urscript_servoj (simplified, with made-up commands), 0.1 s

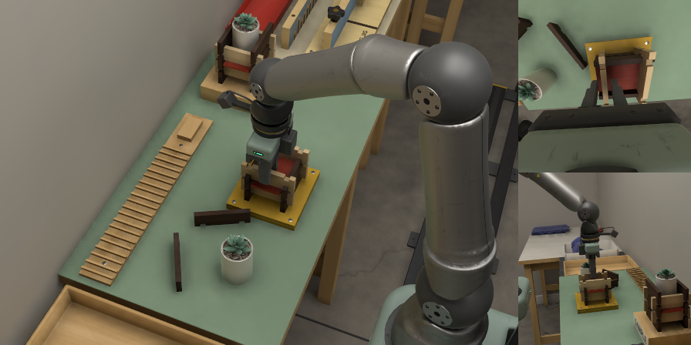R joints 16 10 -8 120 2 50 -25, 409 -159 101, 0 0 -100, 0 -100 0, 24. Torso joints 457. Camera 113 688 1135, 23 -61 -76, -93 -37 2
servoj([0.2783, 0.1685, -0.1390, 2.0981, 0.0274, 0.8752, -0.4292])
rq_move(199)
set_torso([0.457])

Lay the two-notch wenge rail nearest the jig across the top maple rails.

servoj([0.2597, 0.1545, -0.1209, 2.0586, 0.0202, 0.9283, -0.4487])
